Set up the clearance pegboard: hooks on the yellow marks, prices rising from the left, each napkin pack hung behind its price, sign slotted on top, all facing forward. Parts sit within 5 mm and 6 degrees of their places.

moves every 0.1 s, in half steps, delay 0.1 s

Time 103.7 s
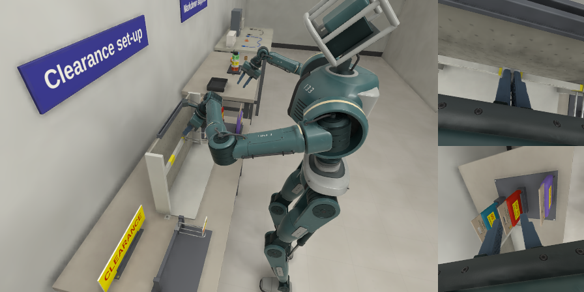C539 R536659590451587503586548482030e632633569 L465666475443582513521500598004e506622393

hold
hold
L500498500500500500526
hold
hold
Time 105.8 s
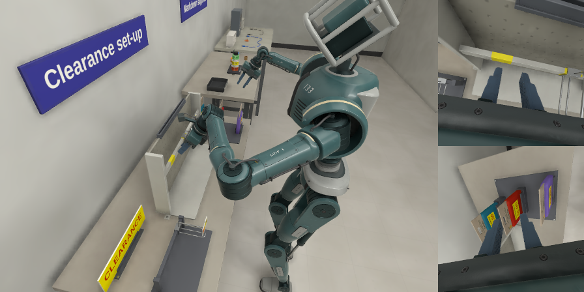C539 R536659590451587503586548482030e632633569 L465661436443581513522500598030e512620359

L498534399502500499500
L501540400
L504546403
L506550409
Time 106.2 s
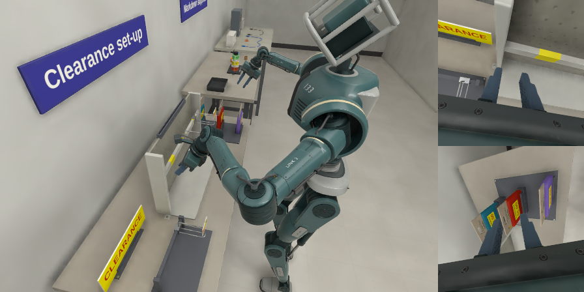C539 R536659590451587503586548482030e632633569 L465669415443581513522499598030e523618340

L508556410
L511562414
L515568419
L516572425
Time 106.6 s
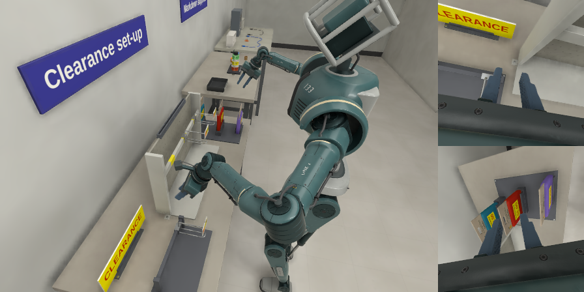C539 R536659590451587503586548482030e632633569 L466679398443581513522499598030e536617328

L515570442
L512566461
L509550481
L504532493
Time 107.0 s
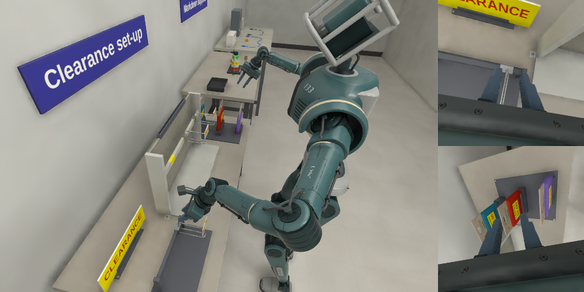C539 R536659590451587503586548482030e632633569 L470696384443581513522500598030e542618324

L501516498
hold
L501500502
hold
hold
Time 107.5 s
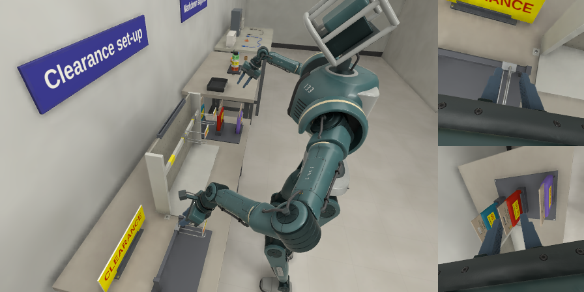C539 R536659590451587503586548482030e632632569 L470699384443581513522500598030e542619324

hold
L496510501499500498492
L490522501e486508510
L484536502e482514516
L482540501500500500494e482520518
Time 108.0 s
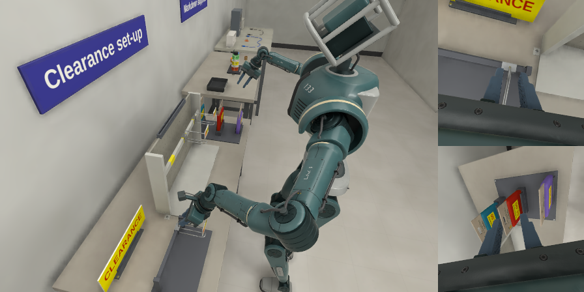C539 R536659590451587503586548482030e632633569 L469701384444582513522500598022e540620325

L484538502e484520517
L488528501
hold
L500504500
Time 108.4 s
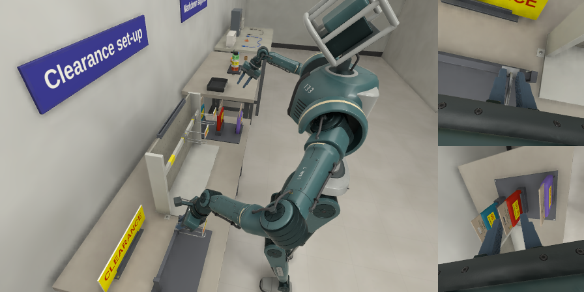C539 R536659590451587503586548482030e632633569 L465709385444582513522500598016e537624329

hold
L500500500500498500493
hold
L500500500500500500496
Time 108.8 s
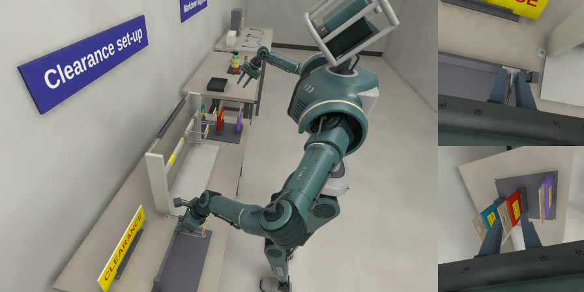C539 R536659590451587503586548482030e632633569 L465709385444582513521500598011e537624329

L500500500500500500497
L500500500500500500497
hold
hold
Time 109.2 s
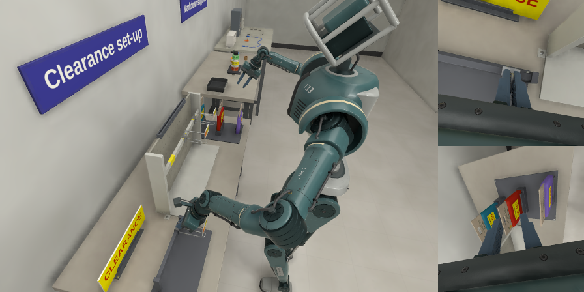C539 R536659590451587503586548482030e632633569 L465709385444582512521500598004e537624329

hold
L500490500
L500480500
L500466500
L500452500
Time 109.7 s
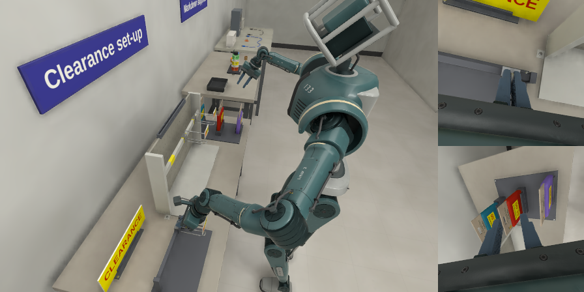C539 R536659590451587503586548482030e632633569 L465707385444582513521499598004e537623328

L500442500
L500436506
L495426520
L494418537
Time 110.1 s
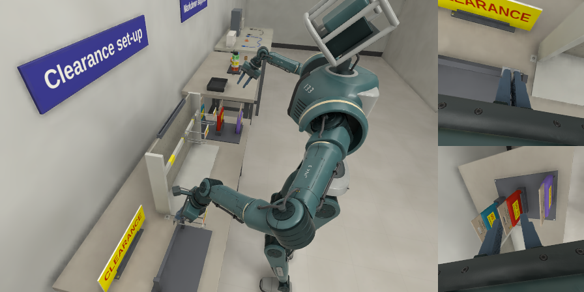C539 R536659590451587503586548482030e632633569 L465694386444582512521500598004e539618326

L492422560
L490432576e459502530
L488442584e447502542
L489446586
